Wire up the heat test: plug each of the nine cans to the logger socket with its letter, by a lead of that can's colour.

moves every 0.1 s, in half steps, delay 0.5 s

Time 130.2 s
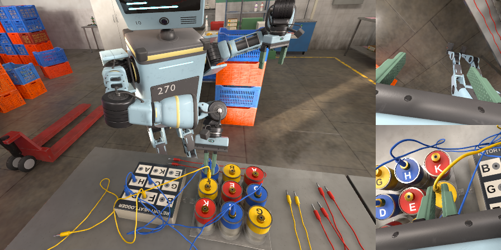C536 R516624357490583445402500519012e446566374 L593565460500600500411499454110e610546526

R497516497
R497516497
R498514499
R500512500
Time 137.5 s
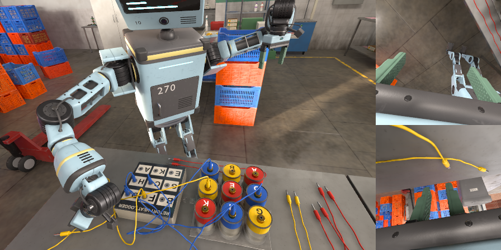C536 R396651331423564506494502400026e393576375 L593565460500600500411499453110e611546526

R500502500
hold
hold
hold
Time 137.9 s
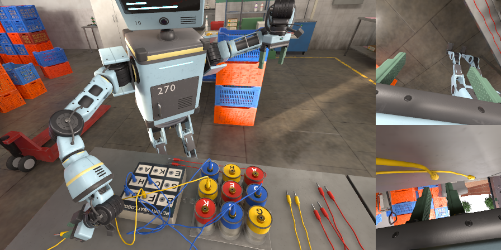C536 R389664328416554495508503400026e397584375 L593565460500600500411499453110e610546526

R490506504497500501496
R478514506496500500500
R472518504
R475514498
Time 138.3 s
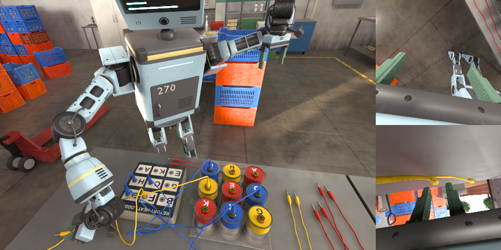C536 R389665328416555494508502400026e397584375 L593565460500600500411499453110e610546526

R483508499
R494504504
R500502511
R499500517
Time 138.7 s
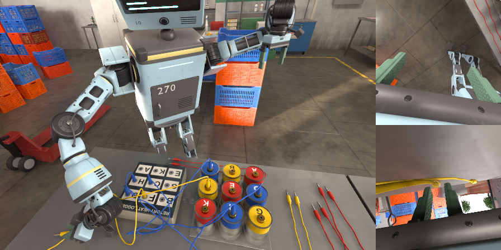C536 R385667328416554493508500400022e395585376 L593565460500600500411499453110e610546526

R498500521
R500500522
R498500514
hold
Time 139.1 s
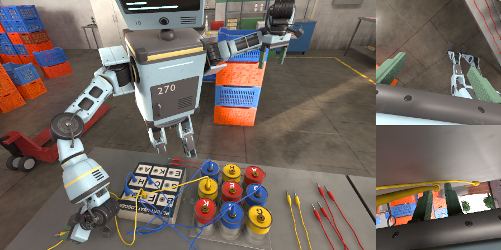C536 R383668329416554493508500400022e393585376 L593565460500600500411499453110e610546526

R500504500
R500508500
R500510500e510502497
R500510500
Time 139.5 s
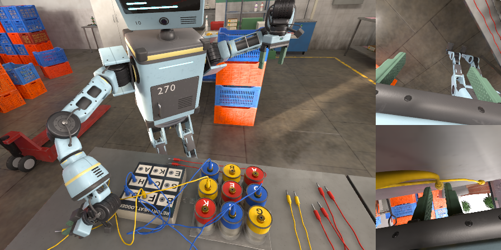C536 R383668333416554493508500400022e391584377 L593565460500600500411499453110e610546526

hold
R500508500
hold
R500508500
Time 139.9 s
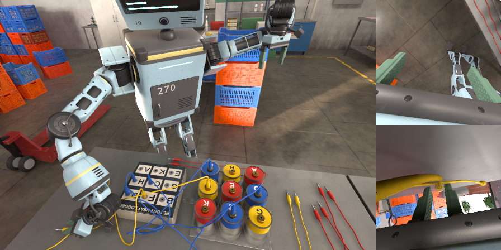C536 R383669333416554493508500400022e391584377 L593565460500600500411499453110e610546526

R500508500501498498478
R500506500
R499502502
hold
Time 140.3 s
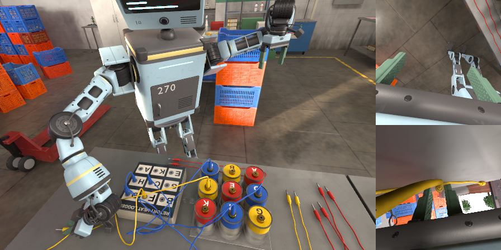C536 R383669333416554493508499400022e392585377 L593566460500600500411499453110e610546526

hold
hold
hold
hold
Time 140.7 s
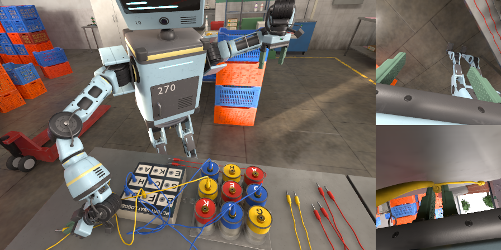C536 R383669333416554492509499400012e392584377 L593566460500600500411499453110e610546526

R501466503503502499500
R507428505503504497500
R523406507501510487500
R541410515500518478500
R565422520500528468500e476452505
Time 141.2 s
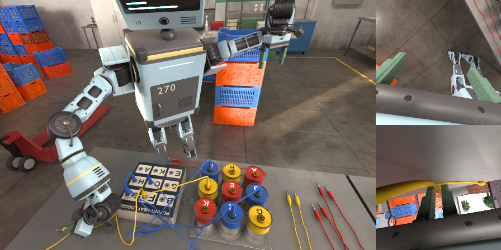C536 R383669333416554492509499400012e392584377 L593565460500600500411499453110e610546526

R583436525499536461500e486460503
R593442527494540456500
R597446527491542453500
R598444525487540453500
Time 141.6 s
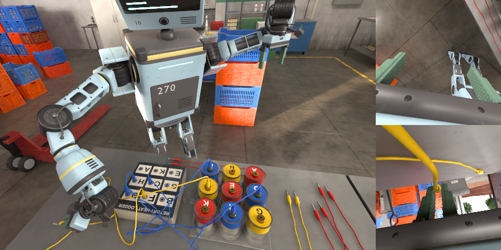C536 R386654334420560497504500400012e383574378 L593565460500600500411499453110e610546526

R597446522484540455500
R597448522481540458500
R598450520478540459500e479480513
R596458518475540460500
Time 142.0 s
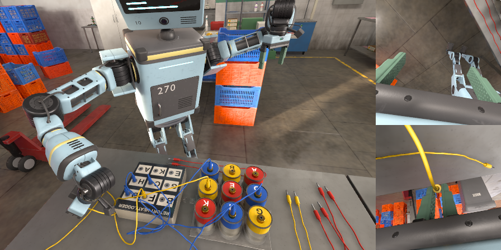C536 R404640340442580513478500402012e379567380 L593566460500600500411499453110e610546526

R595468515473540461500
R595482515469540464500
R594488513469540466500
R592494512465538469500
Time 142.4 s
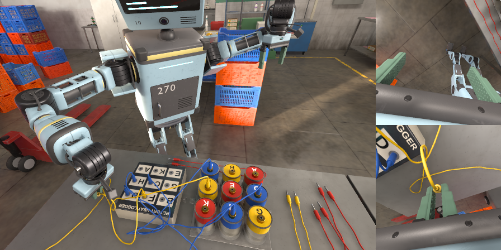C536 R424628345475596513451499413012e374563382 L593565460500600500411499453110e610546526

R591496511462538471500
R588506512460540475500e535506478
R582518512462538478500e553512470
R563548509467528485500e553530472
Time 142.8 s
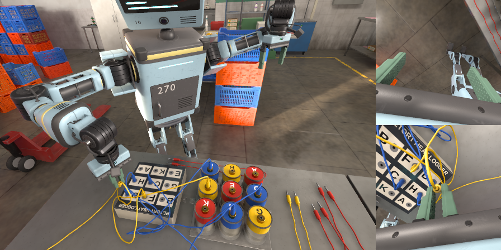C536 R445622349504600495427499432012e372563384 L593565460500600500411499453110e610546526

R541574506479520489500e550542479
R518580503489510495500
R506562502
R500532500
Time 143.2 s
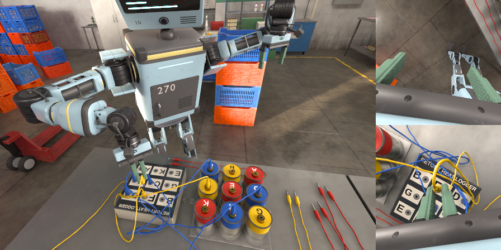C536 R464623351517592464411499455012e379565380 L593565460500600500411499453110e610546526

hold
hold
hold
R500502500
